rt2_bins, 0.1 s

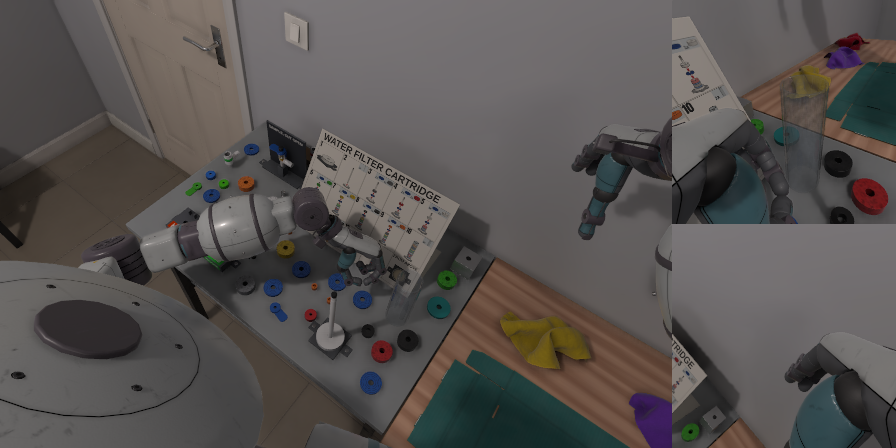R 616 -438 566, 0 0 -100, 100 0 0, 119, tips 21 -14 152, 30 130 154, 6 130 155. L 593 -118 107, -40 -24 -88, -51 86 0, 0, tips 24 -44 134, 28 -66 136, 9 -55 93. Base. Camera 69 -169 1063, 57 15 -81, 31 -95 4

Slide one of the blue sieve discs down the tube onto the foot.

0 128 128 128 128 128 128 0 128 128 128 128 128 128 128 128 128 128 129 124 128 128 128 243 128 131 128 128 125 128 128 128 128 128 128 128
